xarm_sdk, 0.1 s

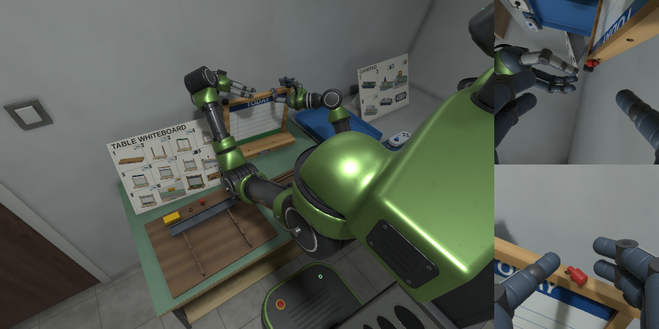R 697 -135 343, 100 9 -1, 9 -90 43, 30, tips 0 -24 145, 12 23 146, -12 23 146. L 709 19 371, -5 -89 -45, 99 1 -14, 73, tips 0 45 146, 12 -44 147, -12 -45 147. Base. Camera -41 460 874, 58 -35 -73, -51 -86 1
right.set_servo_cartesian([696.7, -134.6, 342.9, 91.9, -64.4, 93.7])
right.set_gripper_position(200)
right.move_thumb(0.0, -23.8, 145.2)
right.move_index(11.5, 23.1, 146.2)
right.move_middle(-11.5, 22.7, 146.0)
left.set_servo_cartesian([709.5, 19.2, 370.8, -163.2, 61.7, 105.4])
left.set_gripper_position(491)
left.move_thumb(0.0, 45.5, 145.7)
left.move_index(11.5, -44.4, 146.6)
left.move_middle(-11.5, -44.6, 147.0)
base.move(0.0, 0.0, 0.0)

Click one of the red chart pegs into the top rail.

right.set_servo_cartesian([697.9, -140.1, 338.3, 89.1, -60.6, 102.2])
right.set_gripper_position(198)
right.move_thumb(0.0, -24.4, 145.1)
right.move_index(11.5, 23.5, 146.3)
right.move_middle(-11.5, 22.4, 145.9)
left.set_servo_cartesian([709.3, 19.2, 370.8, -163.2, 61.7, 105.4])
left.set_gripper_position(497)
left.move_thumb(0.0, 46.1, 145.6)
left.move_index(11.5, -44.8, 146.6)
left.move_middle(-11.5, -45.0, 147.0)
base.move(0.0, -0.1, 0.0)
